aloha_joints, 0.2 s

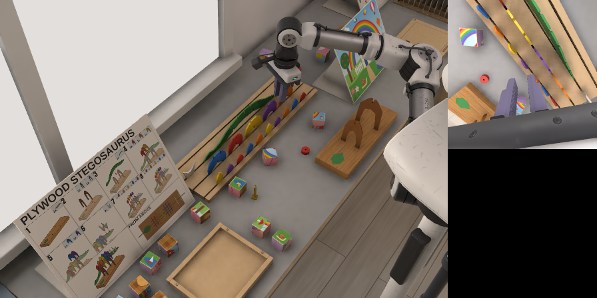R joints 54 99 -79 101 103 -96 -32, 737 -12 149, 0 5 -100, 99 -16 0, 18. Torso joints 529. Base. Camera -103 800 1232, 53 -38 -75, -59 -81 -1
[0.945, 1.727, -1.385, 1.766, 1.793, -1.680, -0.558, 0.16, 0.529, 0.000, 0.000, 0.000]

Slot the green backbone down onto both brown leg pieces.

[0.792, 1.704, -1.419, 1.635, 1.754, -1.671, -0.771, 0.16, 0.529, 0.000, 0.000, 0.000]
